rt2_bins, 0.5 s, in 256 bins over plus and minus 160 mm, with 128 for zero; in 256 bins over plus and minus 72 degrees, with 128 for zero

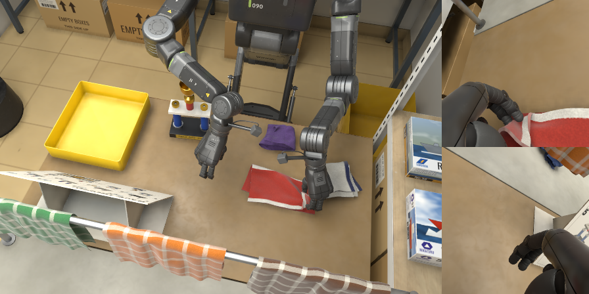R 588 -69 117, -12 -1 -99, 95 -30 -11, 52, tips 15 13 124, 24 81 125, 6 81 125, -10 40 66, -21 39 60. L 592 233 39, -10 -6 -99, -86 -49 11, 31, tips 15 -26 124, 23 -73 125, 6 -72 125, -10 -41 64, -22 -40 58. Base. Camera 1177 70 1173, -53 -11 -84, -22 98 1

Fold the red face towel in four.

0 128 128 128 128 128 128 117 128 128 128 128 128 128 128 128 128 128 128 128 128 128 128 143 135 125 128 128 128 255 129 115 124 128 135 128 128 136 126 128 128 128 128 129 127 128 128 128
